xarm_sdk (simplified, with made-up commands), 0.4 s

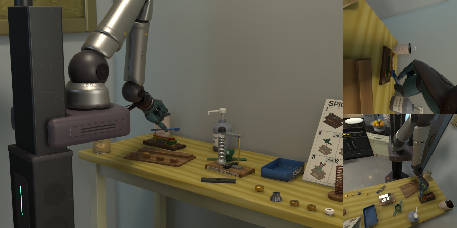R 463 172 862, 59 -27 -76, 49 87 7, 3, tips 15 33 124, 16 58 126, 7 45 65, -10 42 58, -22 41 52. Base. Camera -663 -1308 1281, 60 77 -19, 79 -62 0
arm.set_servo_cartesian([463.4, 172.0, 861.5, 174.5, 40.3, 146.9])
arm.set_gripper_position(28)
arm.move_thumb(15.1, 33.3, 124.4)
arm.move_index(15.7, 58.2, 126.0)
arm.move_middle(6.7, 44.8, 64.5)
arm.move_ring(-10.0, 41.9, 57.7)
arm.move_little(-21.7, 41.0, 52.2)
base.move(0.0, 0.0, 0.0)

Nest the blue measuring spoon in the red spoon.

arm.set_servo_cartesian([482.2, 203.0, 875.1, 174.6, 40.4, 124.8])
arm.set_gripper_position(0)
arm.move_thumb(15.7, 41.4, 121.8)
arm.move_index(16.6, 50.6, 123.1)
arm.move_middle(6.7, 44.2, 65.0)
arm.move_ring(-10.0, 42.0, 57.5)
arm.move_little(-21.4, 41.1, 52.1)
